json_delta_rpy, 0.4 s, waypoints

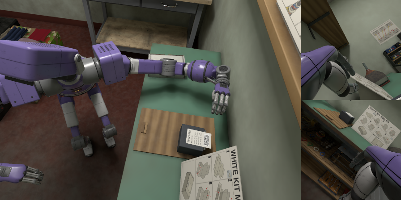R 422 -267 832, 7 16 -98, 41 89 18, 72, tips 15 3 124, 21 90 126, 4 90 125, -13 92 122. L 513 521 971, 63 -57 -53, -40 35 -85, 19, tips 15 -30 124, 21 -64 125, 4 -64 125, -13 -65 122. Base. Camera 795 45 1674, -51 28 -81, 42 91 5

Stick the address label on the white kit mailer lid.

{"right": {"position": {"x": 0.1, "y": -0.2, "z": -6.7}, "grip": 0.76, "thumb": {"thumb_x": 0.1, "thumb_y": -0.3, "thumb_z": 0.0}, "index": {"index_x": -0.2, "index_y": 0.3, "index_z": 0.0}, "middle": {"middle_x": 0.0, "middle_y": -0.6, "middle_z": 0.0}, "ring": {"ring_x": 0.0, "ring_y": -0.2, "ring_z": 0.0}}, "left": {"position": {"x": 3.8, "y": 24.9, "z": -120.2}, "rotation": {"roll": 0.2, "pitch": -0.2, "yaw": 0.5}, "thumb": {"thumb_x": 0.0, "thumb_y": -0.1, "thumb_z": 0.1}, "index": {"index_x": 0.0, "index_y": -0.2, "index_z": 0.0}, "middle": {"middle_x": 0.0, "middle_y": -0.2, "middle_z": 0.1}, "ring": {"ring_x": 0.0, "ring_y": 0.1, "ring_z": 0.0}}, "base": {"forward": -0.2, "left": 0.0, "turn_left": 0.0}}
